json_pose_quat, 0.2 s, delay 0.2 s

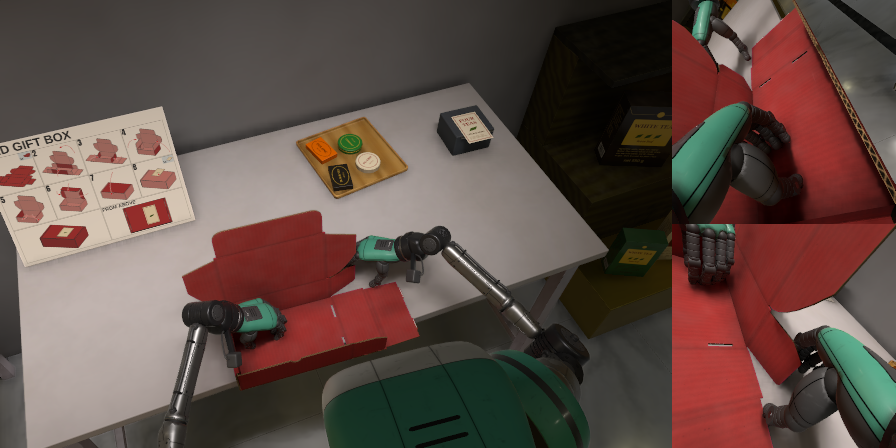R 544 -277 33, 12 27 -95, 80 55 26, 55, tips 15 12 124, 21 82 125, 4 82 125, -12 82 122, -28 84 109. L 542 -11 17, 6 -2 -100, 14 99 -1, 40, tips 15 -18 124, 21 -74 125, 4 -73 125, -12 -74 122, -27 -76 109. Base. Camera -18 216 1174, 50 -37 -78, -59 -81 1
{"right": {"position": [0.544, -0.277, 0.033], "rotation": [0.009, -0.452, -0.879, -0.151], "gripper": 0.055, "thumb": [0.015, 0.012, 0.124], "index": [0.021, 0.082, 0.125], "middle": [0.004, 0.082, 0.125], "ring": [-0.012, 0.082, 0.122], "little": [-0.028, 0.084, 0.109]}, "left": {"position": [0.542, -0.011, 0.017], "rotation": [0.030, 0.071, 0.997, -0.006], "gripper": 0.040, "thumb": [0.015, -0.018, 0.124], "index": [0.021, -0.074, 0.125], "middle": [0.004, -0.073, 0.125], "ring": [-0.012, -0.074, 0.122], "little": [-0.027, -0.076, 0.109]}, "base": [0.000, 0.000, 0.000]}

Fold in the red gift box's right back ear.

{"right": {"position": [0.485, -0.251, 0.040], "rotation": [-0.030, -0.488, -0.863, -0.130]}, "left": {"position": [0.541, -0.009, -0.001], "rotation": [0.025, 0.073, 0.997, -0.007], "gripper": 0.025, "thumb": [0.015, -0.026, 0.123], "index": [0.021, -0.071, 0.125], "middle": [0.004, -0.072, 0.125], "little": [-0.027, -0.077, 0.109]}}
